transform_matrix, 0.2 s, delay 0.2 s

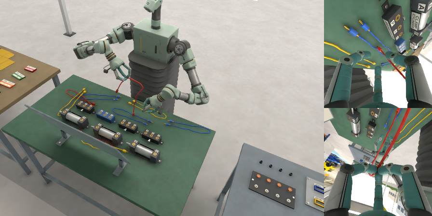R 412 15 336, 5 70 -71, -100 7 0, 2, tips 0 -11 133, 7 5 132, -6 5 131. L 398 145 117, 22 -58 -79, 95 -6 30, 40, tips 0 28 147, 24 -14 147, -24 -14 147. Base. Camera 1331 688 1234, -64 -29 -71, -46 88 6
right matrix: -0.053 -0.997 0.048 0.412 -0.707 0.071 0.703 0.015 -0.705 0.003 -0.709 0.336; gripper: 0.002; thumb: 0.000 -0.011 0.133; index: 0.007 0.005 0.132; middle: -0.006 0.005 0.131
left matrix: 0.222 0.951 0.216 0.398 0.813 -0.058 -0.580 0.145 -0.539 0.304 -0.786 0.117; gripper: 0.040; thumb: 0.000 0.028 0.147; index: 0.024 -0.014 0.147; middle: -0.024 -0.014 0.147
base: 0.000 0.000 0.000

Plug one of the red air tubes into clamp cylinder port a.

right matrix: -0.053 -0.997 0.048 0.412 -0.708 0.071 0.703 0.016 -0.704 0.003 -0.710 0.324; gripper: 0.000; thumb: 0.000 -0.006 0.129; index: 0.003 0.002 0.128; middle: -0.003 0.002 0.129
left matrix: 0.222 0.950 0.218 0.398 0.814 -0.057 -0.579 0.143 -0.538 0.305 -0.786 0.113; index: 0.025 -0.014 0.147
